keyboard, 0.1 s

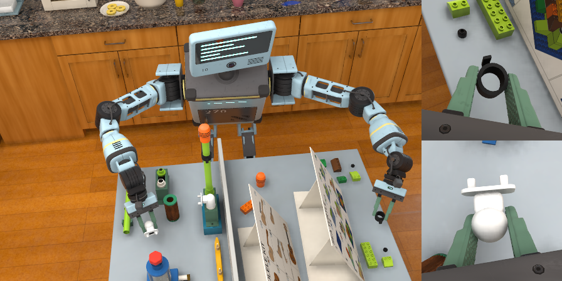R -297 1427 982, 22 88 -42, -88 0 -47, 32. L 557 1447 1022, -36 68 -64, -87 0 49, 32. Base. Camera 1514, -4 71 71, 100 5 0

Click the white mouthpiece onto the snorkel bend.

R> a1 r1 w4 e3 x32 L> x1
